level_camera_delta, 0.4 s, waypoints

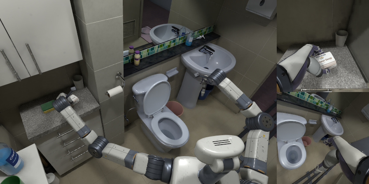R 467 792 805, 0 100 0, 23 0 97, 96, tips 15 -12 123, 21 106 124, 4 106 125, -13 107 122, -28 104 102. L -404 903 753, 26 87 43, 79 6 -61, 57, tips 15 -12 125, 21 -84 126, 4 -84 125, -12 -83 121, -27 -83 109. Camera 988, 4 72 69, 100 -5 0

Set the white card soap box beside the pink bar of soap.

R500500500500500500500 L429511444499476500485t500483498i500509500m500505500r499502500l500500500
